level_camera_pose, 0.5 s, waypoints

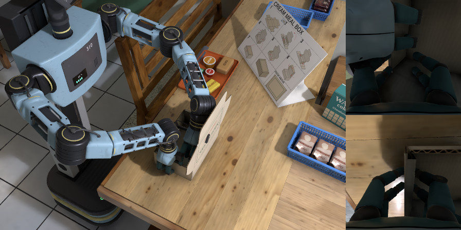R -8 1115 694, 1 100 0, 49 0 87, 4, tips 19 -2 129, 19 18 128, -19 18 128, -19 -3 129. L 67 1062 696, -19 90 -40, 38 44 81, 43, tips 19 26 131, 19 -32 131, -19 -33 131, -19 27 131. Base. Camera 1139, 1 76 65, 100 -1 0
R498779423501600500549500587004t500500500i500500500m500500500r500500500 L517765424481590460538544581043t500500500i500500500m500500500r500500500 B500500500

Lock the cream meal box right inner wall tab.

R498781423500600500549500587000t500507496i500491498m500492499r500511494 L517769424482591463539542582024i500512499m500512500
